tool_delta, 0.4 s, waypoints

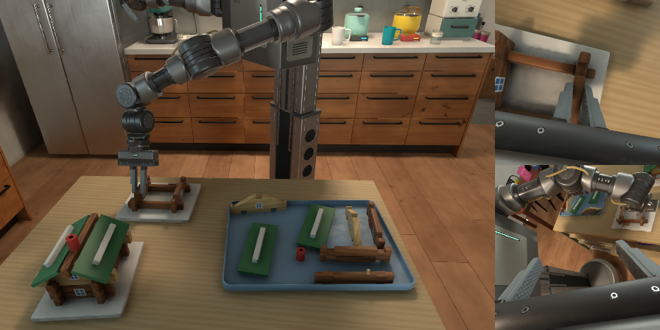R -328 118 1239, 59 59 -55, -81 38 -45, 110. L -344 582 854, -4 90 -43, -100 0 8, 15. Base. Camera 639, -1 51 86, 100 2 0

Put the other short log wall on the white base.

R500500501500500500500 L501500498501500500518 B500500500
